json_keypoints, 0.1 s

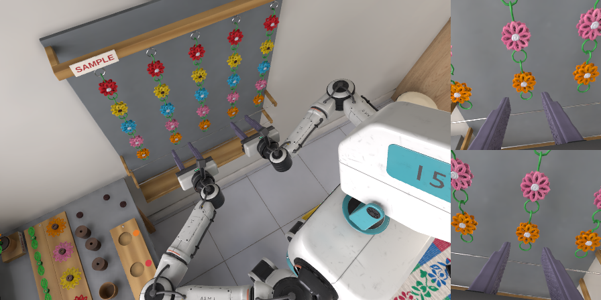R 558 -115 256, 90 -22 -38, -24 -97 0, 52. L 617 119 255, 90 -23 -37, -25 -97 0, 52. Base. Camera 144 354 1190, 34 -33 -88, -69 -73 0
{"right": {"points": [450.3, -89.0, 300.8, 566.9, -80.2, 255.8, 549.8, -150.3, 255.6]}, "left": {"points": [509.0, 147.0, 299.9, 607.8, 84.3, 255.1, 625.7, 154.2, 254.9]}, "base": [0.0, 0.0, 0.000]}

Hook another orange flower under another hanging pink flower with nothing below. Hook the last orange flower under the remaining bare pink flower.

{"right": {"points": [429.5, -83.2, 294.8, 546.1, -74.7, 249.7, 528.8, -144.7, 249.7]}, "left": {"points": [488.3, 152.7, 293.2, 586.9, 89.8, 248.2, 604.9, 159.7, 247.9]}, "base": [-0.1, 0.0, 0.000]}
